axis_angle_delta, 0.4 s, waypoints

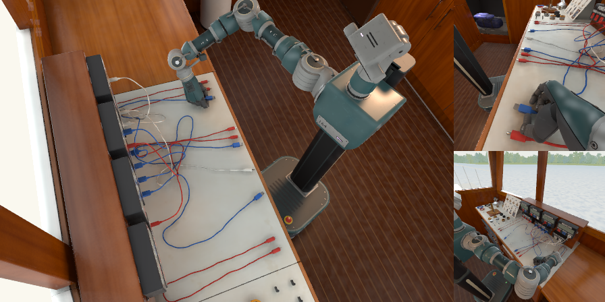R 251 -468 822, -52 17 -84, 51 85 -15, 11, tips 17 28 107, 17 66 108, 6 43 74, -10 40 66, -22 39 59. Base. Camera 811 170 1985, -35 -30 -89, -76 65 8

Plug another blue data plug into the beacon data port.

position: 0.7 0.9 -0.4; rotation: 0.85 -0.53 -0.04 10.2; gripper: 1.2; index: 0.0 0.0 0.0; middle: 0.0 0.0 0.0; ring: 0.0 0.0 0.0; little: 0.0 0.0 0.0
base: 0.0 0.0 0.0
